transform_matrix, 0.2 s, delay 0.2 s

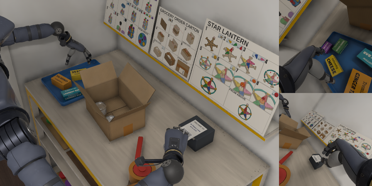R 563 -325 1062, 39 51 -77, 47 61 64, 11, tips 15 34 124, 21 60 126, 4 60 125, -13 60 122, -28 62 110. L 519 509 923, -11 2 -99, -97 23 11, 96, tips 15 12 123, 21 -106 124, 4 -106 125, -13 -107 122, -28 -103 103. Base. Camera 29 -1054 1993, 38 68 -62, 88 -48 0
right matrix: -0.790 0.470 0.393 0.563 0.613 0.606 0.507 -0.325 0.000 0.641 -0.767 1.062; gripper: 0.011; thumb: 0.015 0.034 0.124; index: 0.021 0.060 0.126; middle: 0.004 0.060 0.125; ring: -0.013 0.060 0.122; little: -0.028 0.062 0.110
left matrix: -0.228 -0.968 -0.109 0.519 -0.974 0.228 0.019 0.509 0.007 0.110 -0.994 0.923; gripper: 0.096; thumb: 0.015 0.012 0.123; index: 0.021 -0.106 0.124; middle: 0.004 -0.106 0.125; ring: -0.013 -0.107 0.122; little: -0.028 -0.103 0.103
base: 0.000 0.000 0.000

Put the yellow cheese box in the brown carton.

right matrix: -0.790 0.470 0.393 0.563 0.613 0.606 0.507 -0.325 0.000 0.642 -0.767 1.062; thumb: 0.016 0.034 0.124
left matrix: -0.228 -0.968 -0.106 0.520 -0.974 0.227 0.021 0.510 0.003 0.108 -0.994 0.901; index: 0.021 -0.106 0.125; little: -0.028 -0.104 0.102
